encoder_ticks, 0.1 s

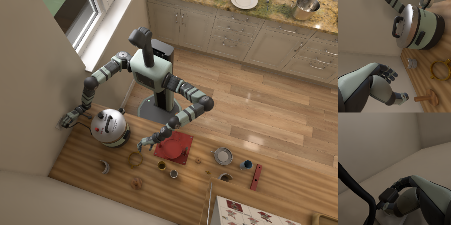R joints 107 7 -18 91 0 95 7, 648 -365 155, 94 -21 -28, 31 10 95, 36, tips 16 14 104, 20 63 105, 5 61 105, -8 36 47. L joints 151 61 41 108 31 -17 -108, 546 251 284, 53 5 -85, -36 92 -17, 44, tips 13 -10 104, 18 -67 105, 3 -67 105, -10 -68 102. Torso joints 745. Base. Camera 709 509 1527, -33 -18 -93, -47 88 0
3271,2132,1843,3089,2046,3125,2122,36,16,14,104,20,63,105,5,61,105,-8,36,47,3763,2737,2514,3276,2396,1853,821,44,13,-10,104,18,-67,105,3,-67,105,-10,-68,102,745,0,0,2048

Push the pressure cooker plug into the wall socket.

3264,2138,1829,3075,2044,3119,2131,21,13,45,95,18,47,101,4,47,100,-8,36,47,3762,2735,2515,3277,2396,1855,823,44,13,-11,104,18,-67,105,3,-67,105,-10,-68,102,745,0,0,2048
